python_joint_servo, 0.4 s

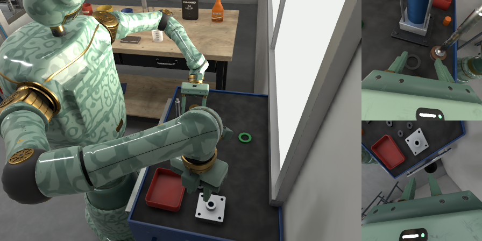R joints 118 47 -107 81 -112 115 102, 519 -325 242, 0 0 -100, 95 -32 0, 32. L joints 68 60 -90 108 130 -45 127, 410 143 38, 4 -78 -63, -100 -6 1, 70. Torso joints 416. Base. Camera 576 -636 795, -19 68 -71, 97 22 -5
right.servo_j([2.063, 0.824, -1.872, 1.415, -1.957, 2.003, 1.785])
right.gripper.move(0.032)
left.servo_j([1.192, 1.055, -1.563, 1.891, 2.263, -0.789, 2.225])
left.gripper.move(0.070)
torso.move(0.416)
base.move(0.000, 0.000, 0.000)

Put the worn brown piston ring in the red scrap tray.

right.servo_j([2.063, 0.823, -1.872, 1.414, -1.957, 2.002, 1.785])
left.servo_j([1.220, 1.158, -1.587, 2.079, 2.186, -0.792, 2.306])
